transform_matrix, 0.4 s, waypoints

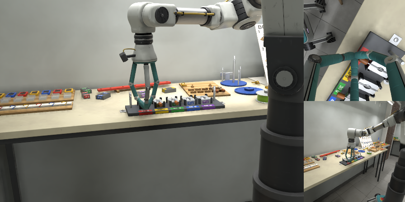R 489 -95 38, 0 0 -100, 76 -65 0, 0, tips 0 -4 199, 4 3 200, -5 3 200. Base. Camera -184 696 342, 61 -75 -27, -78 -63 -3
matrix: 0.653 0.757 0.002 0.489 0.757 -0.653 0.002 -0.095 0.003 0.000 -1.000 0.038; gripper: 0.000; thumb: 0.000 -0.004 0.199; index: 0.004 0.003 0.200; middle: -0.005 0.003 0.200
base: 0.000 0.000 0.000

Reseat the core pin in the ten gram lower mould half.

matrix: 0.653 0.757 0.001 0.492 0.757 -0.653 0.002 -0.098 0.003 -0.001 -1.000 0.033; thumb: 0.000 0.000 0.198; index: -0.003 -0.001 0.197; middle: 0.001 0.000 0.197
